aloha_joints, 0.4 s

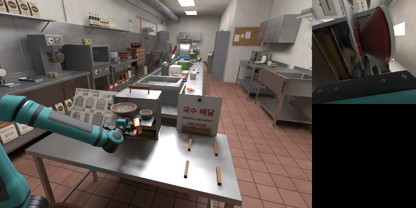R joints 69 -11 134 105 67 -36, 431 -417 193, 99 -12 -1, 1 0 100, 3. Base. Camera -412 -630 634, 93 5 -36, 6 -100 1
[1.206, -0.196, 2.333, 1.840, 1.164, -0.622, 0.03, 0.000, 0.000, 0.000]

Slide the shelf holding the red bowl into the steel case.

[1.061, -0.121, 2.272, 1.960, 1.066, -0.684, 0.00, 0.000, 0.000, 0.000]
